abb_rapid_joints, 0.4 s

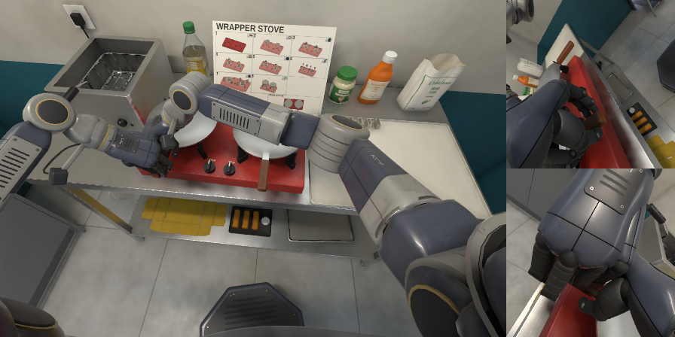R joints -6 68 -70 58 72 -59 -19, 511 184 146, 0 0 -100, 25 97 0, 25, tips 15 26 124, 24 67 125, 6 67 125, -10 40 66, -21 39 60. L joints 62 65 -81 92 100 -81 -84, 451 201 160, 21 -6 -98, 25 97 0, 22, tips 15 -28 125, 24 -65 125, 6 -65 125, -10 -40 66, -21 -39 59. Torso joints 718. Base. Head -7 57. Camera 104 -6 666, 53 -7 -84, -12 -99 0
T_ROB_R: MoveAbsJ [-6.4,68.4,-69.9,58.0,72.4,-58.5,-19.1], vmax, fine, tool0;
T_ROB_R: g_MoveTo 25.2;
T_ROB_R: Set_thumb [14.6,26.4,124.2];
T_ROB_R: Set_index [23.9,66.5,125.5];
T_ROB_R: Set_middle [6.0,66.7,125.5];
T_ROB_R: Set_ring [-9.7,40.4,66.1];
T_ROB_R: Set_little [-21.4,39.4,59.5];
T_ROB_L: MoveAbsJ [62.3,65.3,-80.7,91.8,99.6,-81.0,-83.6], vmax, fine, tool0;
T_ROB_L: g_MoveTo 22.3;
T_ROB_L: Set_thumb [15.0,-27.9,124.5];
T_ROB_L: Set_index [24.0,-65.3,125.3];
T_ROB_L: Set_middle [6.3,-65.2,125.3];
T_ROB_L: Set_ring [-10.1,-40.1,65.7];
T_ROB_L: Set_little [-21.5,-39.1,59.3];
Set_torso [718.4];
Set_base [0.0,0.0,0.0];
Set_head [-6.9,57.3];

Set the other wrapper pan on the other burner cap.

T_ROB_R: MoveAbsJ [-5.7,68.2,-70.0,58.8,72.2,-58.8,-18.9], vmax, fine, tool0;
T_ROB_R: g_MoveTo 18.9;
T_ROB_R: Set_thumb [14.7,32.6,124.2];
T_ROB_R: Set_index [23.1,66.1,125.2];
T_ROB_R: Set_middle [6.1,66.4,125.8];
T_ROB_R: Set_ring [-9.7,40.4,66.2];
T_ROB_R: Set_little [-21.2,39.4,59.6];
T_ROB_L: MoveAbsJ [62.5,65.5,-80.4,91.8,99.8,-81.3,-83.6], vmax, fine, tool0;
T_ROB_L: g_MoveTo 3.6;
T_ROB_L: Set_thumb [19.0,-62.5,109.8];
T_ROB_L: Set_index [21.3,-47.9,119.8];
T_ROB_L: Set_middle [5.4,-48.1,117.9];
T_ROB_L: Set_ring [-10.1,-40.1,62.7];
T_ROB_L: Set_little [-21.5,-39.1,57.3];
